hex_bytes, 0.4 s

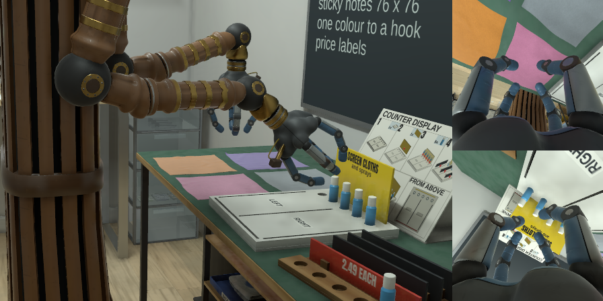R 278 376 1502, 76 63 14, -12 -8 99, 38, tips 0 -22 179, 45 0 179, 0 35 179, -32 0 179. L 40 370 1925, 0 100 0, 100 0 9, 60, tips 0 40 179, 40 0 179, 0 -40 179, -40 0 179. Base. Camera 548, 1 23 97, 100 -4 0

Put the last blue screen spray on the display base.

7E640D7A386080E821CDE8008008008008008008008008008008008007FC8007FE800800800B10800800800800800800800800800800800800800800800
